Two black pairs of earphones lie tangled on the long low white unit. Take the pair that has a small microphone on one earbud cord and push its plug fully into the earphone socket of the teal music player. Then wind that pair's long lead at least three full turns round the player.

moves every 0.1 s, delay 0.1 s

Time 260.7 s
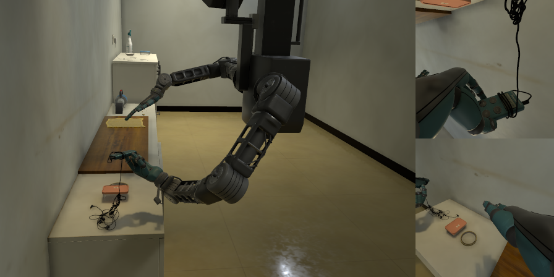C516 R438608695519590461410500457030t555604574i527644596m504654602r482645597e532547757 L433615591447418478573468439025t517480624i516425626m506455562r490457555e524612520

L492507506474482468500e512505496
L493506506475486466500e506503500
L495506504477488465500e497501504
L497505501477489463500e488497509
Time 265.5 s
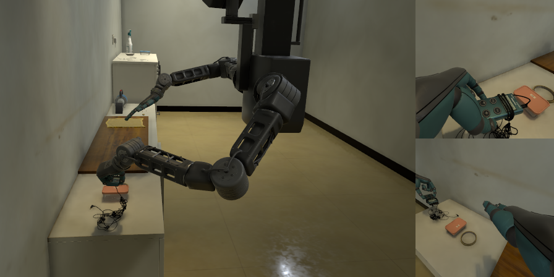C516 R438608695519590461410500457030t555604574i527644596m504654602r482645597e532547757 L421636578506585552599500490025t516480624i516425626m506455562r490457555e523602507

L479498494504497500500
L474498492505496499500
L472501493505496499500
L474506494505495500500
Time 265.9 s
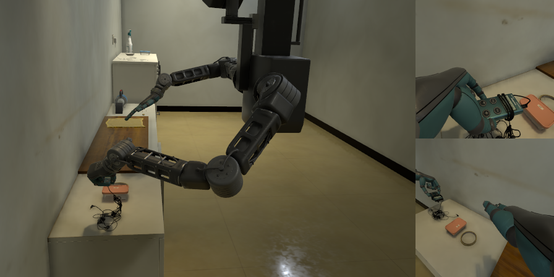C516 R438608695519590461410500457030t555604574i527644596m504654602r482645597e532547757 L410636576504581558600499495025t516480624i516425626m506455562r490457555e518601512

L478513496503495500500
L482519498501496500500
L486519499500497500500
L489514499500497501500
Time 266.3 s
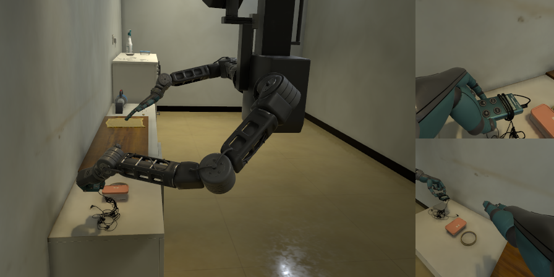C516 R438608695519590461410500457030t555604574i527644596m504654602r482645597e532547757 L402643575500579561600499501025t516480624i516425626m506455562r490457555e513602518

L494507499
L498503499
hold
hold
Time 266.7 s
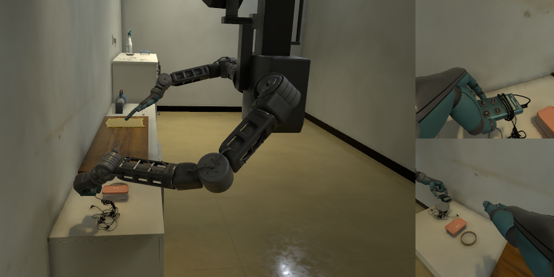C516 R438608695519590461410500457030t555604574i527644596m504654602r482645597e532547757 L401645574499579561600500502025t516480624i516425626m506455562r490457555e513602519

hold
hold
L500499500
hold
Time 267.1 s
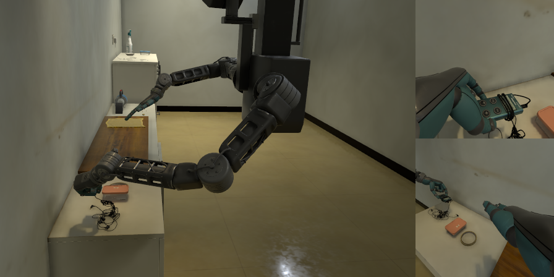C516 R438608695519590461410500457030t555604574i527644596m504654602r482645597e532547757 L401645574499579561600500502025t516480624i516425626m506455562r490457555e513602519

L500499500
hold
hold
hold
